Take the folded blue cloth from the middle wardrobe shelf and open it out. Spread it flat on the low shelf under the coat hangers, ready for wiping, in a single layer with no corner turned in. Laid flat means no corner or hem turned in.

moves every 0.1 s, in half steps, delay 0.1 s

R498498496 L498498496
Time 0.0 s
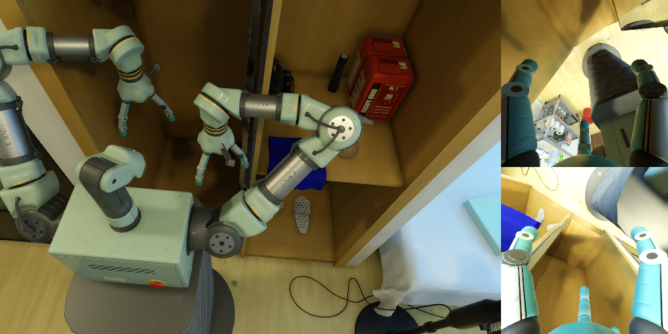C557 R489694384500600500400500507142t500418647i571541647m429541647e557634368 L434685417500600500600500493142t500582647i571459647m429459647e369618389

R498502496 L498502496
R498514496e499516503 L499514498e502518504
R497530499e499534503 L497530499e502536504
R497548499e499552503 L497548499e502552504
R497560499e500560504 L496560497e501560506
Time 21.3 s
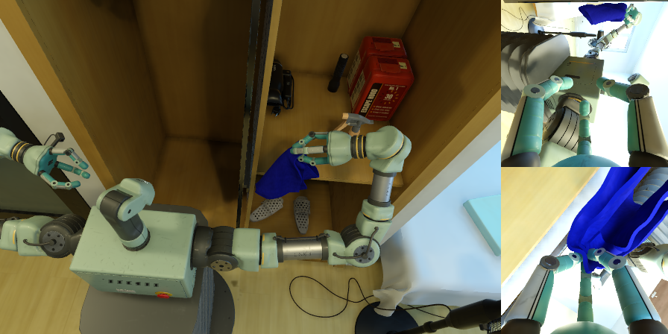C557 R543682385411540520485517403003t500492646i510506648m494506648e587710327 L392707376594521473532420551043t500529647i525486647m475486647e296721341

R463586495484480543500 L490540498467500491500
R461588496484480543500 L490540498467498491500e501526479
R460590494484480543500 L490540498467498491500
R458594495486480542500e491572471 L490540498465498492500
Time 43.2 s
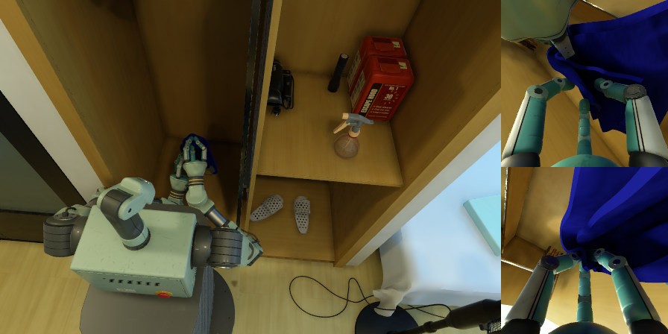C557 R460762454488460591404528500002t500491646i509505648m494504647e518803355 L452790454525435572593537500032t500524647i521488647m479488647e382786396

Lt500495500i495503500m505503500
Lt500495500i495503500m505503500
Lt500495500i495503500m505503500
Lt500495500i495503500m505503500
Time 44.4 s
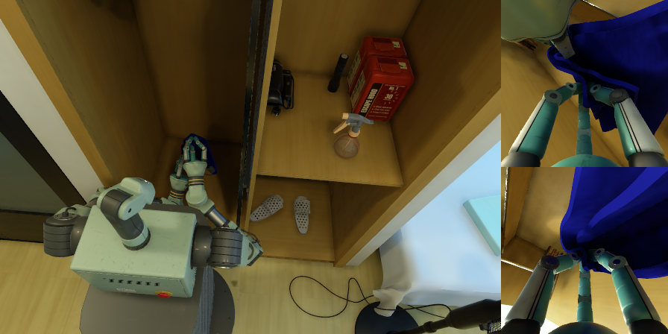C557 R460762454488460591404528500002t500491646i509505648m494504647e518803355 L452790454525435572593537500003t500511649i507496649m493495649e382786396

Lt500484492i483511488m518511488
Lt500472483i471517474m530517474
Lt500466476i464522463m537522463
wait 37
Le498508492
Le494518478
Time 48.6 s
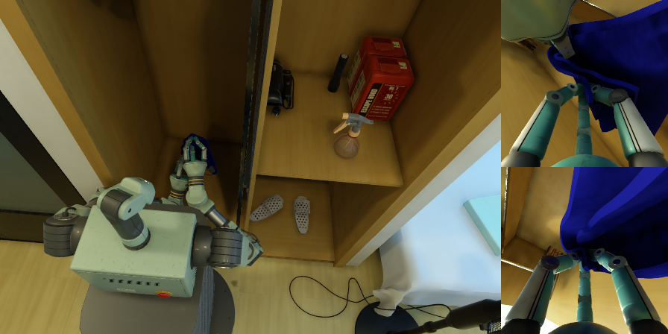C557 R460762454488460591404528500002t500491646i509505648m494504647e518803355 L452790454525435572593537500000t500509648i505495648m495495648e382786396

Le492528464
Le492532460
Le495532456
L499498498e498532457
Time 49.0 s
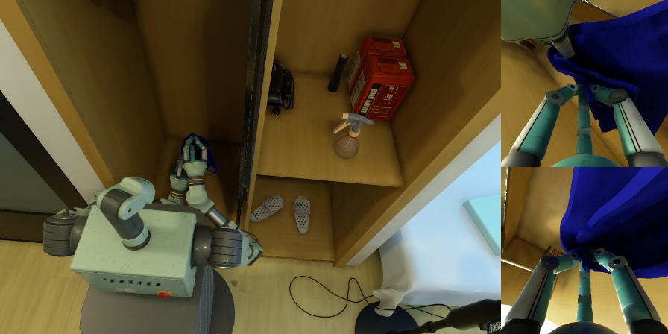C557 R460762454488459591404528500002t500491646i509505648m494504647e518803355 L452790454525435572593537500000t500509648i505495648m495495648e381792390

Le501530455
Le505528458
hold
hold
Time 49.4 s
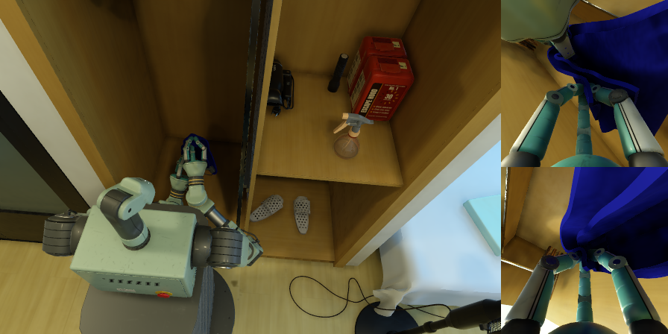C557 R460762454488460591404528500002t500491646i509505648m494504647e518803355 L452790454525435572593537500000t500509648i505495648m495495648e381796383

hold
hold
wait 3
R502498499499502498500 L496494502503494505500
R505500502497502499500 L494490505504488514500
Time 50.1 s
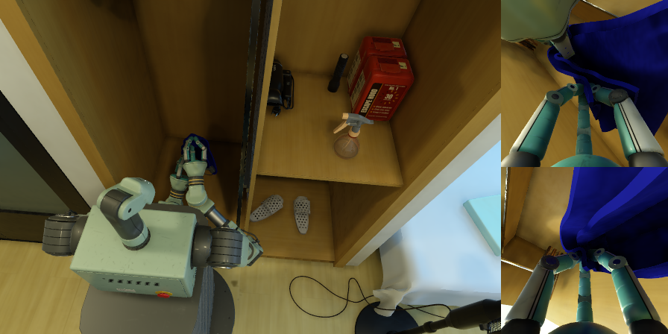C557 R460762454488460591404528500002t500491646i509505648m494504647e518803355 L452790454525435572593537500000t500509648i505495648m495495648e381797382

R507504506493504499500 L489486510507480521500
R511506508490506498500 L486482513510474526500
R511506510489508496500 L483480515512470530500
R511506510489508496500 L483480515513468532500
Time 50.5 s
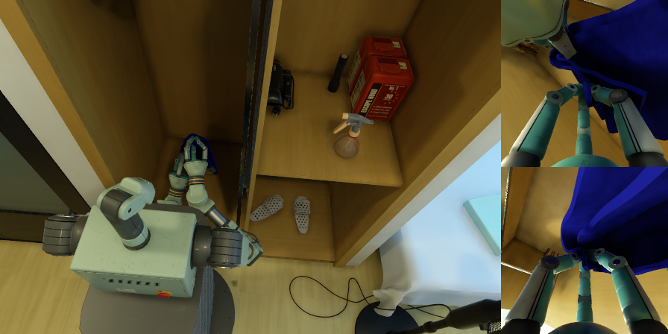C557 R462763456490463593404529501002t500491646i509505648m494504647e518803356 L450788456524435572587548513000t500509648i505495648m495496648e380797382

R511506510489508496500 L483480515512468534500
R511508510489508496500 L483480515511468533500
R512508512489508496500 L483480517511468533500
R512508512489508496500 L485480516513468532500
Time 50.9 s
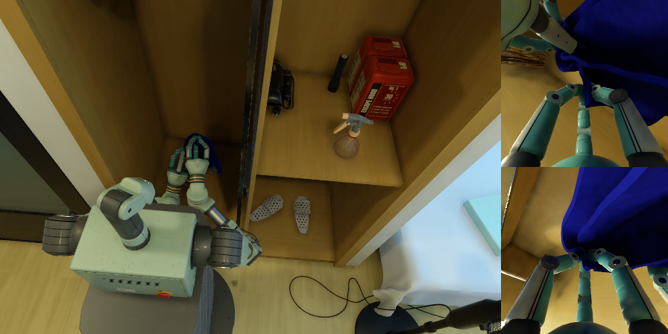C557 R464765458494470595405531504002t500491646i509506648m494504647e517803356 L447785459523436573572562532000t500509648i505495648m494496648e378797381

R512506512489508496500 L485480516513468532500
R514506511489508496500 L483480515513468532500
R511506510489508496500 L483480515511468533500
R511506510489508496500 L483480515511468533500
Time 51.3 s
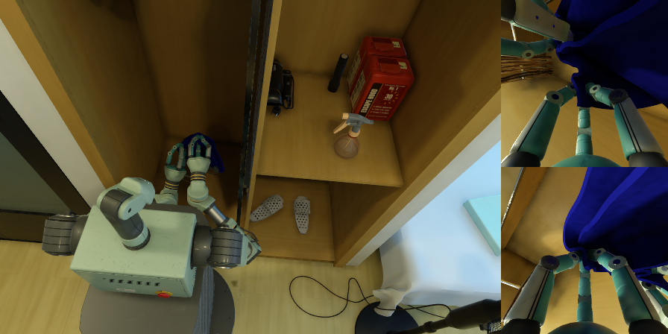C557 R466767460498476597406534506002t500491646i509506648m494504647e516803357 L444782462522435573551571548000t500509648i504495647m494496648e377797380

R511506510489508496500 L483480515511468533500
R512506512489508496500 L483480515513468532500i466522465
R512508512489508496500m533480467 L483480517513468533500
R512508512489508496500 L485478516513468533500
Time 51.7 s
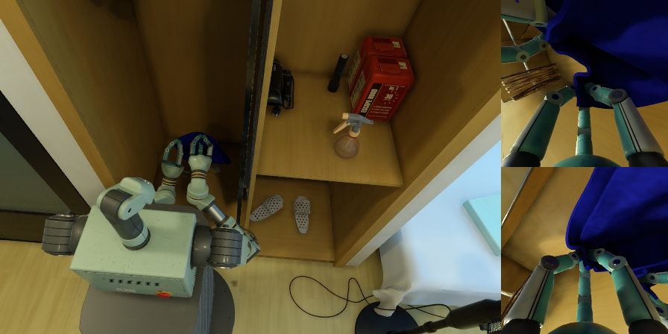C557 R468769463502482598407536508002t500491646i509506648m494504647e515803359 L441779465521434573526575561000t500509648i504495647m494496648e376798379

R512508512489508496500 L485478516513468532500
R512506512489508496500 L484480514511468533500
R511506510489508496500 L483480515511468533500
R511506510489508496500 L483480515511468533500e496496506
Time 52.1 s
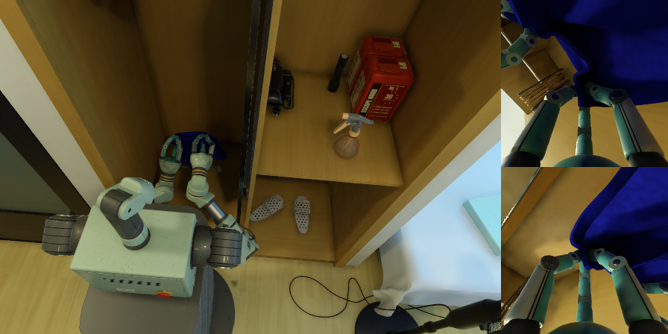C557 R471771465506488599409539510002t500491646i509506648m494504647e513802360 L439776468520433572499573568000t500509648i504495647m494497648e376798379

R511506508492506497500 L485482511510474526500e497496508
R510502507495506498500 L489486510508480518500
R508500503 L491492504505488511500
hold
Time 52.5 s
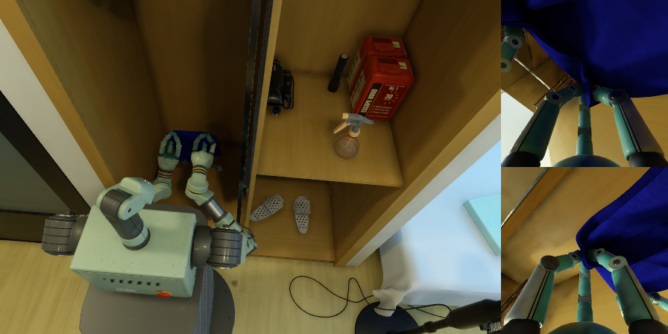C557 R472772467509493599409541511002t500492646i509506648m494504647e512802361 L437774470520433571478568570000t500509648i504494647m493497648e376797380

R506498499499502498500 L494496501
hold
hold
hold
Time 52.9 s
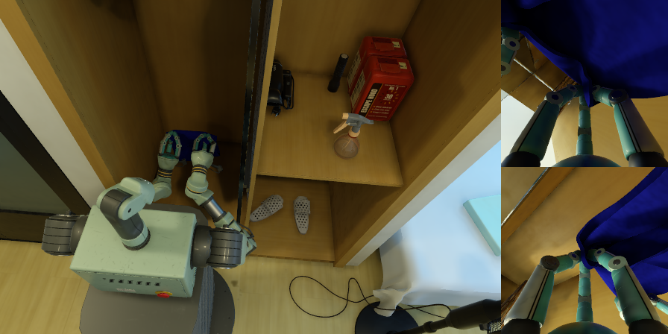C557 R472772467509493599410541511002t500492646i509506648m494504647e512802362 L437773470520433571476567570000t500509648i503494647m493497648e376797380

hold
hold
hold
hold
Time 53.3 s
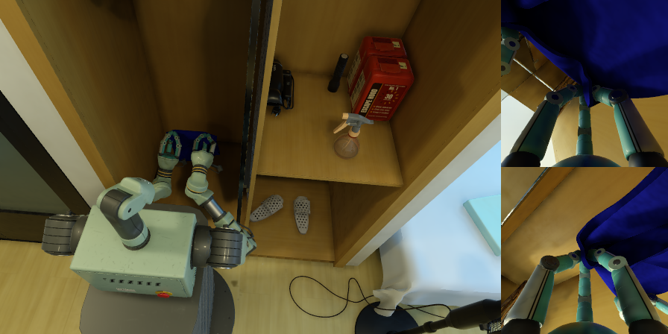C557 R472772467509493599410542511002t500492646i509506648m494504647e512802362 L437773470520433571476567570000t500509648i503494647m493497648e376797380

hold
hold
R499496498 L497498499
R493496499 L502498499
hold
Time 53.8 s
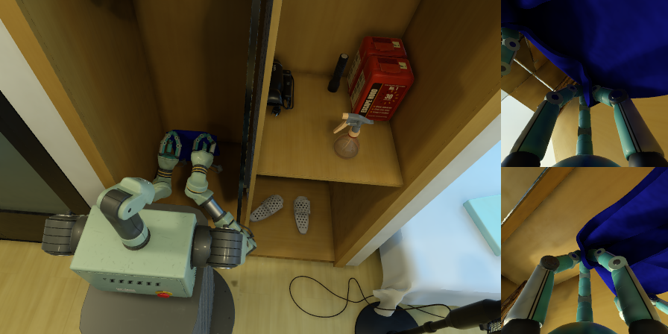C557 R471772467509493599410542511002t500491646i509506648m494504647e511802362 L437773470520433571476567570000t500509648i503494647m493497648e376797380

L501496497
hold
hold
hold
hold
